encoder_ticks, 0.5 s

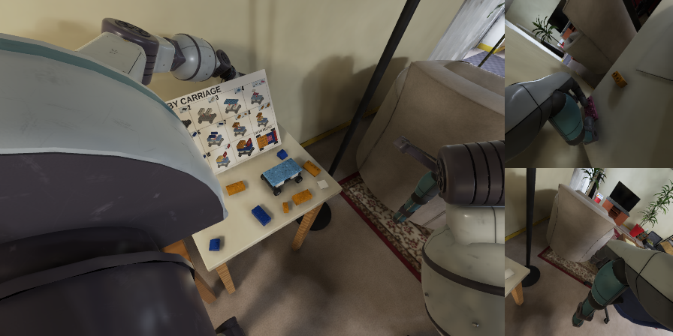R joints 56 9 -46 122 6 -115 49, 597 73 999, 0 0 -100, 100 0 0, 119, tips 21 -14 152, 30 130 154, 6 130 155. L joints 65 74 -77 48 146 -29 -84, 611 887 758, 10 22 -97, -96 28 -3, 15, tips 25 -33 132, 26 -83 134, 9 -54 81. Torso joints 498. Base. Head 58 53. Camera 143 63 1457, 31 51 -80, 85 -52 0
2689,2148,1524,3435,2113,743,2604,119,21,-14,152,30,130,154,6,130,155,2789,2891,1170,2595,3704,1713,1092,15,25,-33,132,26,-83,134,9,-54,81,498,0,0,2048,2713,2654

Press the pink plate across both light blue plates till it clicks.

2689,2147,1524,3435,2113,743,2604,119,21,-14,152,30,130,154,6,130,155,2801,2921,1127,2648,3679,1757,1283,9,24,-37,133,27,-77,135,9,-54,93,498,0,0,2048,2713,2654
